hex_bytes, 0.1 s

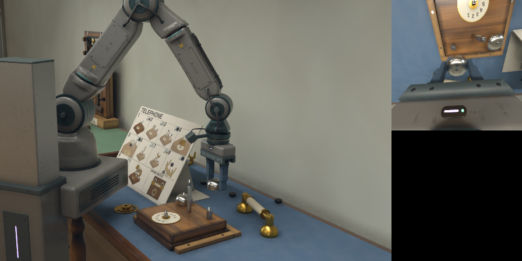R 69 458 1304, -1 100 0, -54 0 84, 52. Base. Camera 606, 0 23 97, 100 -2 0

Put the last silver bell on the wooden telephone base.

86B7F48948068078109F6800800800
